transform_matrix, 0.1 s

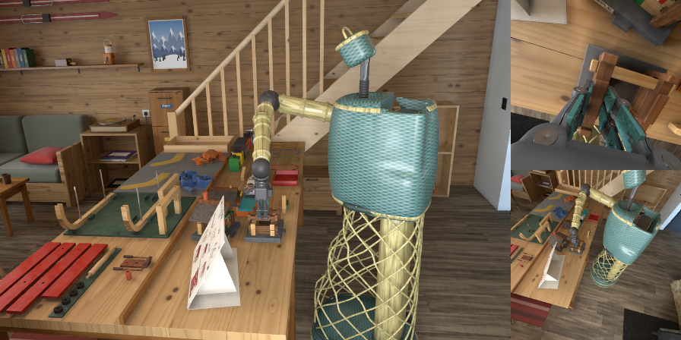R 428 287 124, 1 0 -100, 33 -94 0, 21. Base. Camera -394 1870 951, 45 -83 -32, -89 -46 -4
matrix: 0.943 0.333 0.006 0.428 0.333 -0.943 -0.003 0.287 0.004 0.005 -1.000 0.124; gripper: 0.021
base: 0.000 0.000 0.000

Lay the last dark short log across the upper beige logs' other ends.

matrix: 0.943 0.333 0.006 0.428 0.333 -0.943 -0.003 0.287 0.004 0.005 -1.000 0.122; gripper: 0.013
